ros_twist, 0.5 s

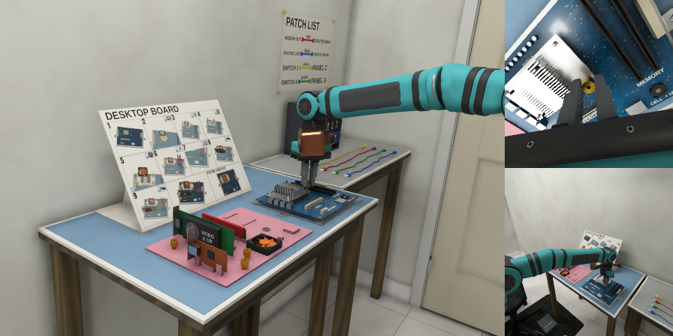R 854 -213 856, 0 0 -100, -48 -88 0, 16. Base. Camera 332 849 1225, 54 -79 -28, -82 -57 6

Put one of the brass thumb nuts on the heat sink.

twist: {linear: {x: 0.000, y: -0.001, z: -0.005}, angular: {x: -0.01, y: 0.00, z: -0.19}}
gripper: {position: 0.000}
cmd_vel: {linear: {x: 0.000, y: 0.000}, angular: {z: 0.000}}
